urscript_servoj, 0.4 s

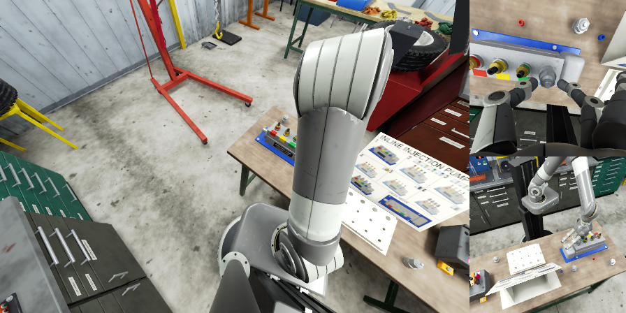R joints -41 30 -52 111 12 63 62, 555 -13 197, 0 0 -100, -24 -97 0, 37, tips 0 -31 175, 30 124 157, 0 29 178, -30 125 157. Torso joints 819. Base. Camera 2 180 820, 46 17 -87, 35 -94 0
servoj([-0.7092, 0.5195, -0.9056, 1.9300, 0.2042, 1.0968, 1.0741])
rq_move(194)
set_thumb([0.000, -0.031, 0.175])
set_index([0.030, 0.124, 0.157])
set_middle([0.000, 0.029, 0.178])
set_ring([-0.030, 0.125, 0.157])
set_torso([0.819])
set_base([0.000, 0.000, 0.0000])

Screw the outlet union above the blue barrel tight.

servoj([-0.5237, 0.4356, -0.6633, 1.9318, 0.0637, 1.0412, 0.3350])
set_base([0.000, 0.000, 0.0002])
